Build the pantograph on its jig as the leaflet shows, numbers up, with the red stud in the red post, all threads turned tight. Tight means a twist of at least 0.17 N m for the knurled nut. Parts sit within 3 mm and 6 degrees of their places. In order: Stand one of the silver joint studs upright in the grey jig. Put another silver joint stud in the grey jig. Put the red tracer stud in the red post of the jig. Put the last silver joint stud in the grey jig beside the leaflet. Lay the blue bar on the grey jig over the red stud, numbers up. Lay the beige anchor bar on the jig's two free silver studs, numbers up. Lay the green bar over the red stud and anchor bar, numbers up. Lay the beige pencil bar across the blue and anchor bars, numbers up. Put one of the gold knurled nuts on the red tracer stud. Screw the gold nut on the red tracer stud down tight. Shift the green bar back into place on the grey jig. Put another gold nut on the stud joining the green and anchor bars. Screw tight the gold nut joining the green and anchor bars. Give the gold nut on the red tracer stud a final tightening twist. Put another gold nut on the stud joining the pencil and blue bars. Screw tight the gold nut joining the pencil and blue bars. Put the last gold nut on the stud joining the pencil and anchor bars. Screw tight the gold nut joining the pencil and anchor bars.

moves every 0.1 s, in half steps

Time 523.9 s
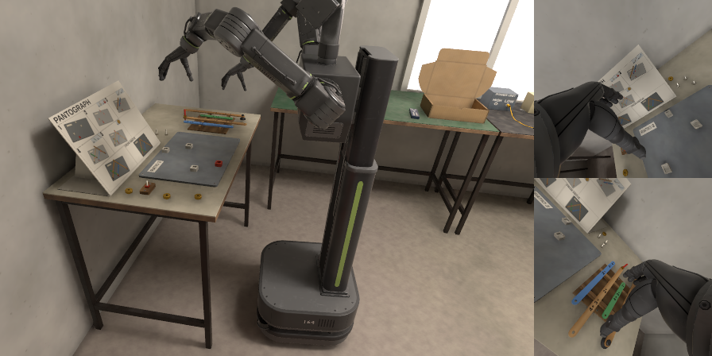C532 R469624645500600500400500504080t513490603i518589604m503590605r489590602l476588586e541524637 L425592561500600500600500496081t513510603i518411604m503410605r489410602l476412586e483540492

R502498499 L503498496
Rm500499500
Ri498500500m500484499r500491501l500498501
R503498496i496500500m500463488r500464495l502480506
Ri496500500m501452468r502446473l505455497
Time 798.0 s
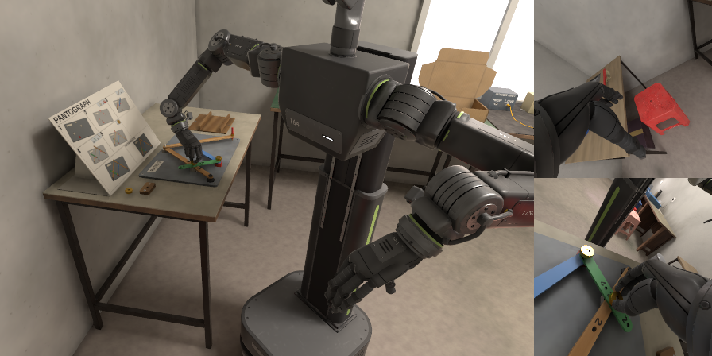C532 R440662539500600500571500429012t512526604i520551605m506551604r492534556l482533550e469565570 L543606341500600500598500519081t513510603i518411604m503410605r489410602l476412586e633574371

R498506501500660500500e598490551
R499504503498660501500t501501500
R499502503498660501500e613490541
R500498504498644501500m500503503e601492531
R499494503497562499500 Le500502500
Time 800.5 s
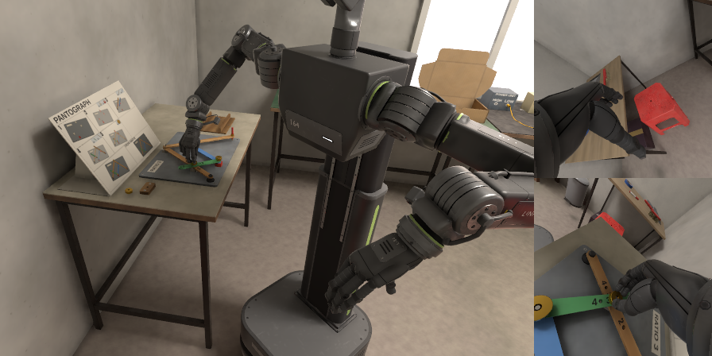C532 R440662540500600502470502405011t512527604i520551605m505551604r492534556l482533550e489562578 L543606341500600500598500519081t513510603i518411604m503410605r489410602l476412586e633575371

R499490503496466500500
R498492501498394501500e457528487
R498494501500360500500m500499499e415518474
R498496501500348500500m500498498
R498498501500344500500
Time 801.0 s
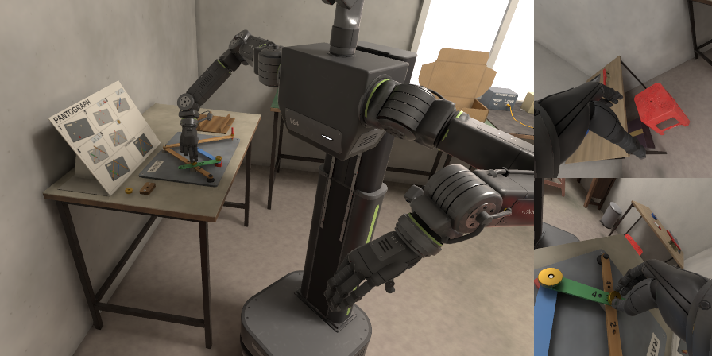C532 R440661540499600500515500401013t513527604i520551605m505553606r492534556l482533550e482566576 L542606341500600500598500519081t513510603i518411604m503410605r489410602l476412586e633574371

R498498501502342499500e386498446
R500498500502342499500
R502504499501342497500
R501510497501358497500
R502512499501440497500
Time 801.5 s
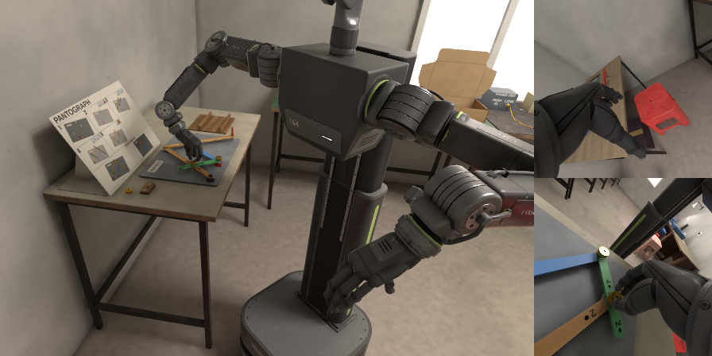C532 R440661540499600499595501469012t513527604i520551605m505552605r492534556l482533550e464566566 L542606341500600500598500519081t513510603i518411604m503410605r489410602l476412586e633574371

R502510499502536499500
R503508501502610499500
R501506502500642500500m500500501
R501504502500654500500
R499504503500658500500t500501500m500501502e584484550
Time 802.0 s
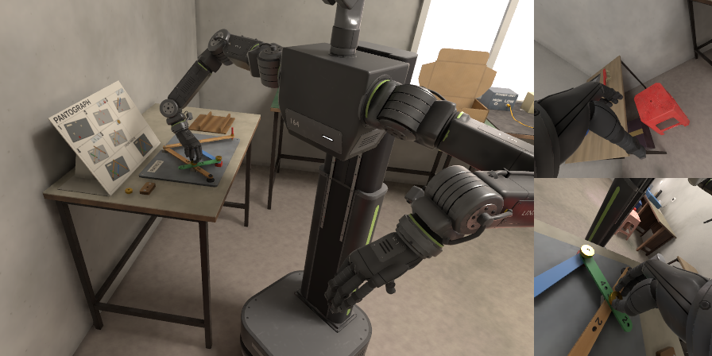C532 R440662539500600500578500437012t513526604i520551605m505551604r492534556l482533550e469565569 L543606341500600500598500519081t513510603i518411604m503410605r489410602l476412586e633574371

R499504503500660500500
R499504503498660501500m500502502
R500498504500660500500m500502502e617492543
R500492504497652499500m499502502e611492533
R499490503496612502500m499502502e579494520
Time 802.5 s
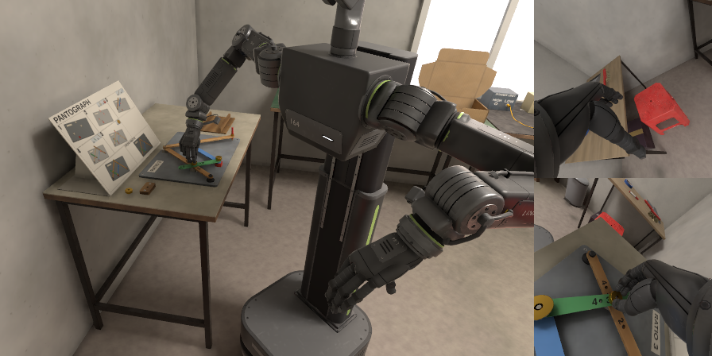C532 R440661540500600502469502405012t512527604i520551605m505552605r492534556l482533550e489561578 L543606341500600500598500519081t513510603i518411604m503410605r489410602l476412586e633574371

R498492501496564502500m499501502e544496510
Rm500500501e518496504
Rm501499499
hold
hold
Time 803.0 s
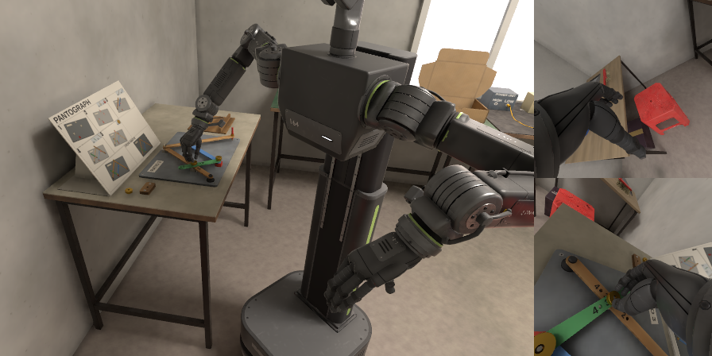C532 R440661540500600500444500417012t512527604i520551605m505552606r492534556l482533550e494561580 L542606341500600500598500519081t513510603i518411604m503410605r489410602l476412586e633574371

R502500499500450500500
R502500499500400500500e468534492
R501500502500362500500
R499498503500348500500
R499498503500344500500
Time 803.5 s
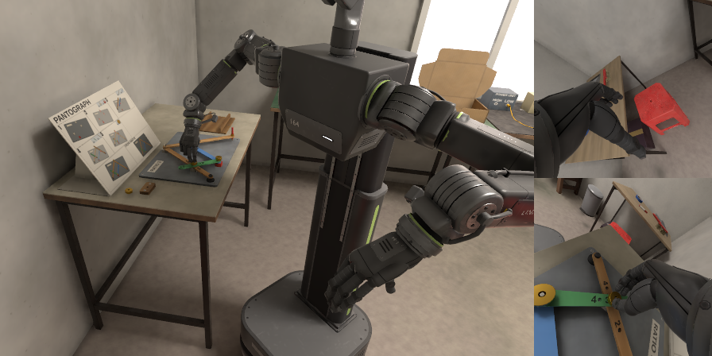C532 R440661540499600500504500400012t512527604i520551605m506552605r492534556l482533550e487566578 L543606341500600500598500519081t513510603i518411604m503410605r489410602l476412586e633574371

R496496502502344499500e383502452
R498496501502344499500e380490443
R500500500501342497500
R502506499501342497500
R500510500501358497500
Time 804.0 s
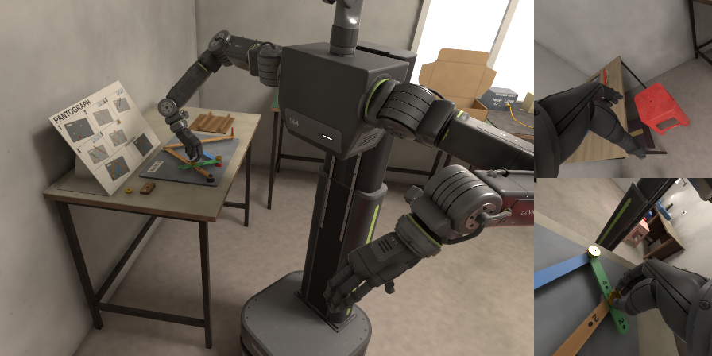C532 R440661540499600499591501459012t512527604i520551605m506552605r492534556l482533550e466566568 L542606341500600500598500519081t513510603i518411604m503410605r489410602l476412586e633573371

R500510500501440497500
R502510499502534499500
R502508499502608499500
R501506502500642500500e555492538
R498506501500654500500m499501501
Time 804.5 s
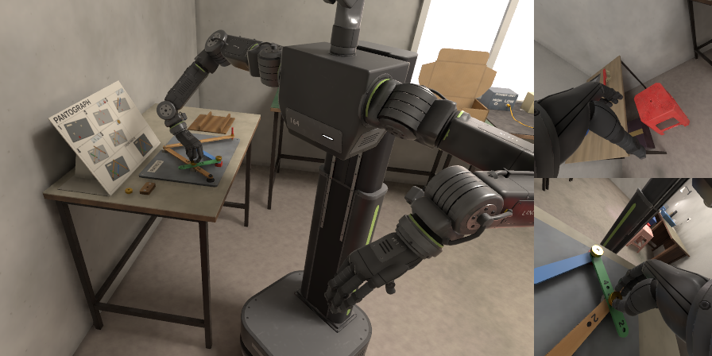C532 R440662540500600500584500446011t512527604i520551605m506551604r492534556l482533550e466565568 L543606341500600500598500519081t513510603i518411604m503410605r489410602l476412586e633574371

R496506502500658500500t501500500
R496506502500660500500e598488549
R496506505500660500500t502500500m499501502
R500502504500660500500m500499501e617492543
R503498505498644501500t504498501i500500501m500499500e607494533
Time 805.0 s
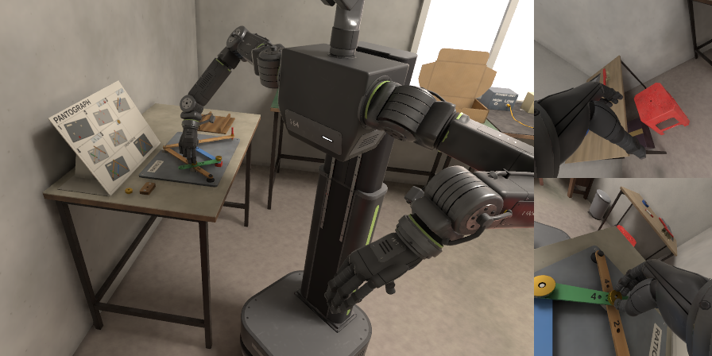C532 R439662540500600502490502401010t509529603i520551605m505553606r492534556l482533550e485562577 L543606341500600500598500519081t513510603i518411604m503410605r489410602l476412586e633574371

R504492503496562502500t505497502
R500490500496466500500
R498492501497394499500t500499500m501497498e452528487
R498494501500360500500m501497498e415518474
R498496501500348500500t499501499
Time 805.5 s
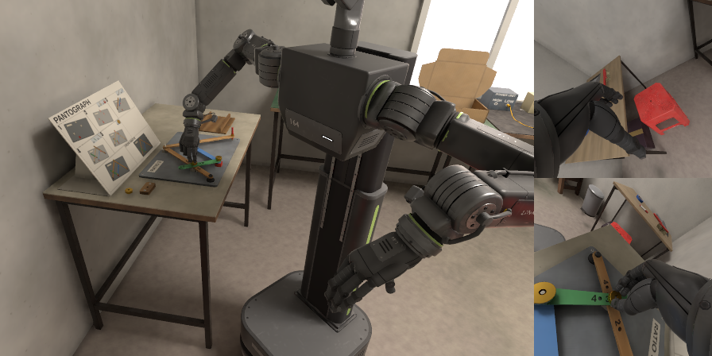C532 R440661540500600501504501400012t514526605i520551606m506551605r492534556l482533550e486566578 L542606341500600500598500519081t513510603i518411604m503410605r489410602l476412586e633574371

R500496500499344498500m500500501
R500496500499342498500m500501501e386498446
R500498500501342497500t499500500
R502504499501342497500
R501510497502358499500
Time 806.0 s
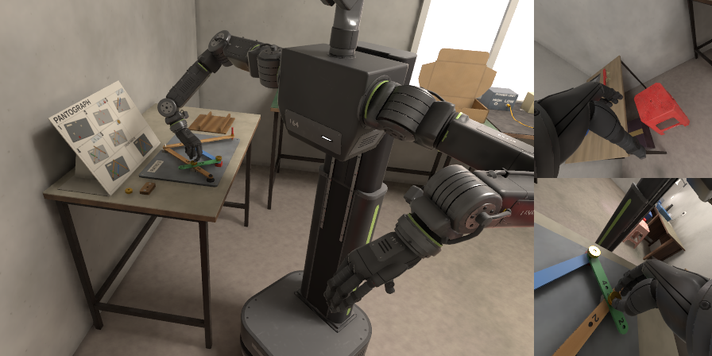C532 R440661540499600499591501459012t513527604i520551606m506552606r492534556l482533550e466566568 L542606341500600500598500519081t513510603i518411604m503410605r489410602l476412586e633574371

R500512500502440499500
R502512499502536499500
R503508501502610499500
R500508500500642500500e552490533
R498506501500654500500m499501501e570488541
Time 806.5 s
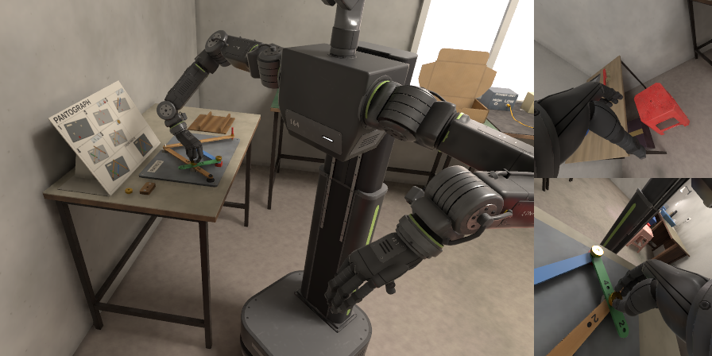C532 R440662540500600500589500455011t512527604i520551606m506551604r492534556l482533550e466566568 L543606341500600500598500519081t513510603i518411604m503410605r489410602l476412586e633574371

R496506502500658500500
R496506502500660500500e598488551
R497506504498660501500t502500501m499501502
R500502504498660501500e613490541
R502498504498644501500t503498501i500500499e604492532
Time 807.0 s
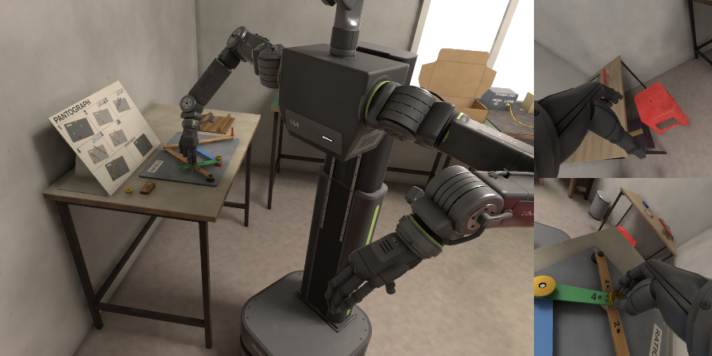C532 R439662539500600501490501400011t510529604i520552606m505553606r492534556l482533550e485563577 L543606341500600500598500519081t513510603i518411604m503410605r489410602l476412586e633574371

R504492503498562501500t505497501m501499499
R501490502496468502500i499500499
R498492501497394499500m501498499
R498494501500360500500t499500500e415520474
R498496501500348500500
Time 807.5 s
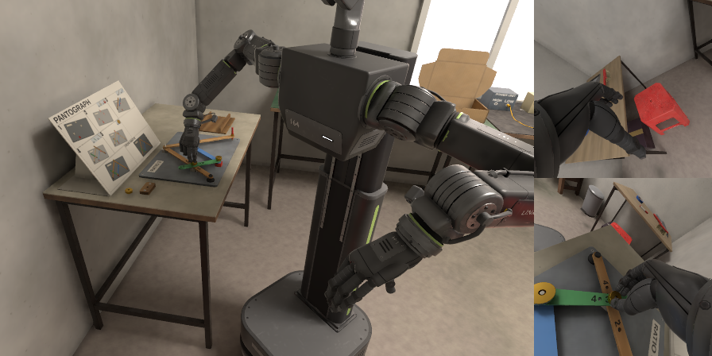C532 R440661540499600500505500400013t514526605i519552605m506552605r492534556l482533550e487566578 L543606341500600500598500519081t513510603i518411604m503410605r489410602l476412586e633574371

R498496501500344500500
R498496501501344497500e386498446
R500498500501342497500
R502504499501342497500
R501510497501358497500
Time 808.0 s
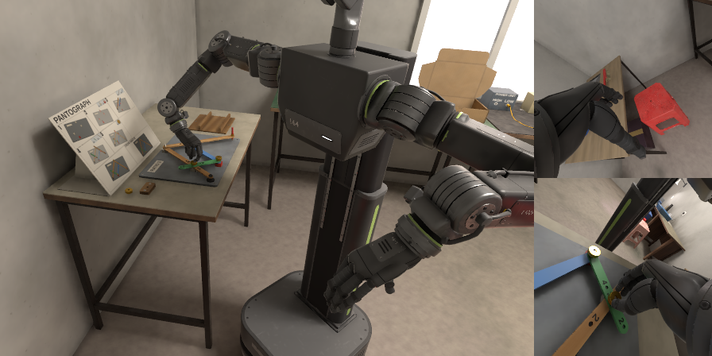C532 R440661540499600499591501459012t513527605i519552605m506552605r492534556l482533550e466566568 L542606341500600500598500519081t513510603i518411604m503410605r489410602l476412586e633574371

R502512499502442499500
R502512499502536499500
R503508501502608499500
R501506502500642500500
R498506501500654500500
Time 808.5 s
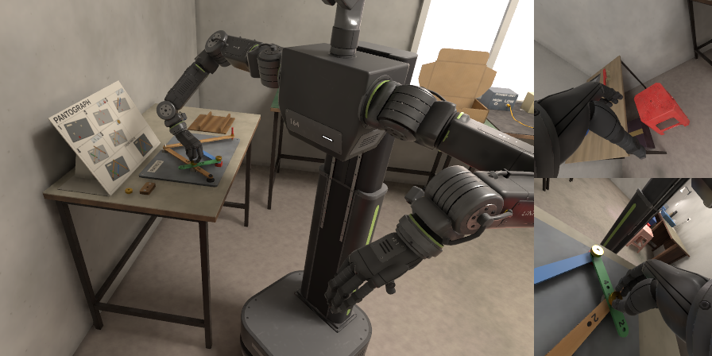C532 R440662540500600500584500446012t511527605i519552605m506550604r492534556l482533550e466566568 L543606341500600500598500519081t513510603i518411604m503410605r489410602l476412586e633574371

R496506502500658500500m499502502
R499506503500660500500
R498504505500660500500m499502502e603486546
R499498507500660500500t502500500e622494545
R502490504498652501500t504498500m500499499e618494536
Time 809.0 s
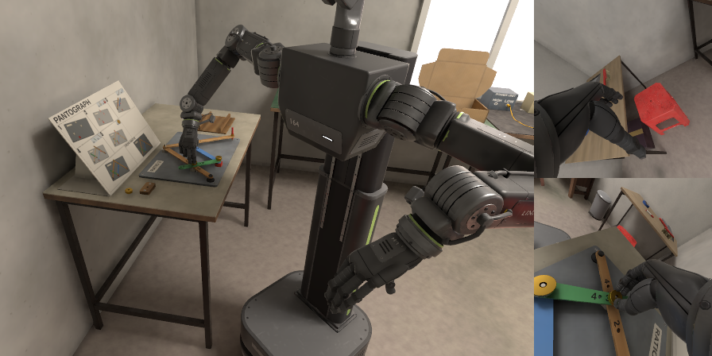C532 R439662540500600502490502400011t510529604i520552605m505554606r492534556l482533550e484562577 L542606341500600500598500519081t513510603i518411604m503410605r489410602l476412586e633574371

R503488501496612502500i500500501
hold
R500494500496528502500t499500501m501497499
Rm500499500
R500498500t499500500
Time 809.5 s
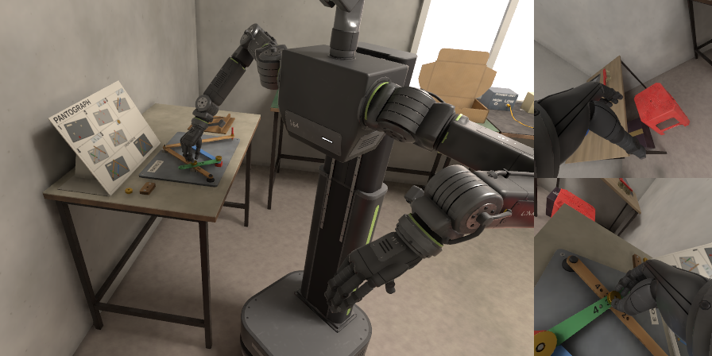C532 R440661540500600500444500417012t513527605i520552606m505551605r492534556l482533550e494561580 L542606341500600500598500519081t513510603i518411604m503410605r489410602l476412586e633575371

hold
hold
R499500498500484500500t500495500i500504500m500505500
R499500498500464500500t500492500i500507500m500508500
R498500496500428500500
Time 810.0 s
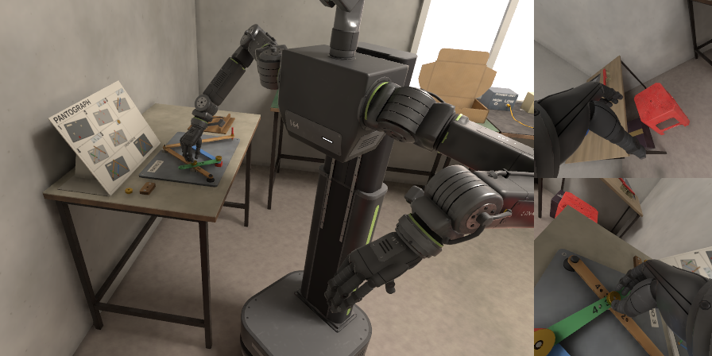C532 R440660540500600500450500413019t513523604i520555606m505555605r492534556l482533550e494561580 L543606341500600500598500519081t513510603i518411604m503410605r489410602l476412586e633575371

R500500500500398500500
R500500500500376500500e430526481
R499500503500368500500
R498504501502364499500
R498510501502362499500
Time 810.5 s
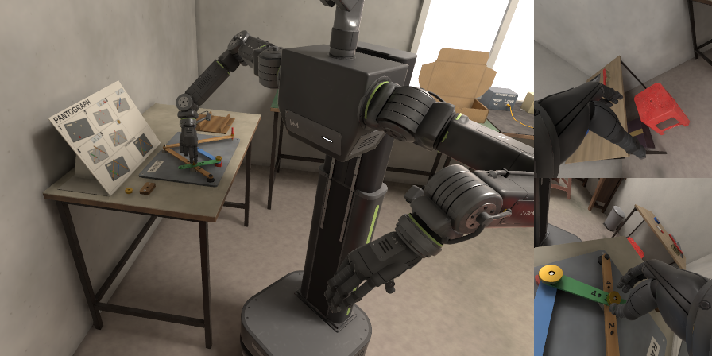C532 R440661539499600500520500402027t513519604i520559606m505559605r492534556l482533550e482567576 L542606341500600500598500519081t513510603i518411604m503410605r489410602l476412586e633575371

R499514503502362499500e388496445
R499514503502362499500e394496439
R502516499501362497500e408500441
R501514497501368497500
R502510499501404497500
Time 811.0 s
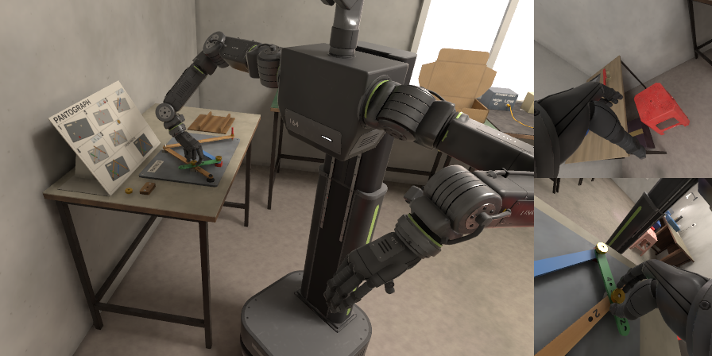C532 R439663540499600500592501461027t513519604i520559606m505559605r492534556l482533550e462567565 L542606341500600500598500519081t513510603i518411604m503410605r489410602l476412586e633574371

R502504499502446499500
hold
R503500501
hold
hold
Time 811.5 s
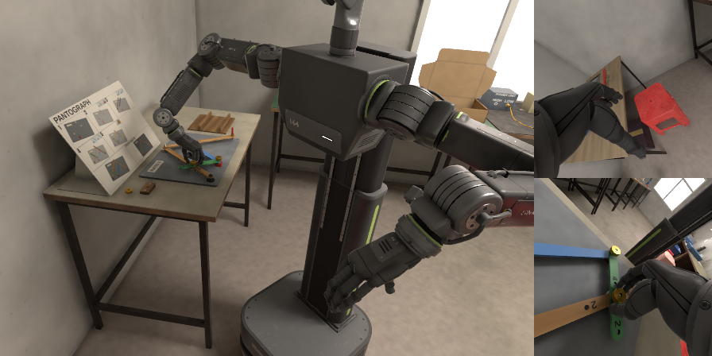C532 R439664540500600500600500493027t513519604i520559606m505559605r492534556l482533550e460568563 L542606341500600500598500519081t513510603i518411604m503410605r489410602l476412586e633574371

R501500502500506500500t500505500i500494500m500495500
R501500502500514500500
R503500501500530500500m500495500
R503500501500548500500t500501500i500497499m500499499
R500500500500576500500t500504499i500495499m500497499r500500499l500500499
